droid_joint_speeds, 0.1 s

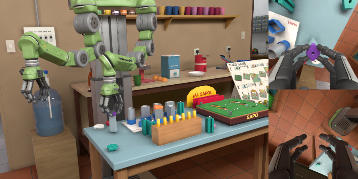R joints 55 -22 88 48 117 152 -64, 310 -525 1001, 0 0 -100, -58 82 0, 34, tips 19 -25 146, 18 25 146, -18 25 146, -18 -25 146. L joints -51 17 42 42 136 125 -67, 410 -205 902, 0 0 -100, 27 -96 0, 18, tips 19 16 146, 18 -18 146, -18 -18 146, -18 17 146. Torso joints 765. Base. Camera 1460 -588 1236, -88 43 -20, 45 89 -5

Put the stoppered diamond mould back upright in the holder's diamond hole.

[0.00, 0.00, 0.00, 0.00, 0.00, 0.00, 0.00, 0.73, 0.000, 0.000, 0.000, 0.000, 0.000, 0.000, 0.000, 0.000, 0.000, 0.000, 0.000, 0.000, 0.10, -0.25, 0.28, 0.18, -0.23, 0.36, 0.30, 0.97, 0.000, 0.000, 0.000, 0.000, 0.000, 0.000, 0.000, 0.000, 0.000, 0.000, 0.000, 0.000, 0.000, 0.000, 0.000, 0.00]
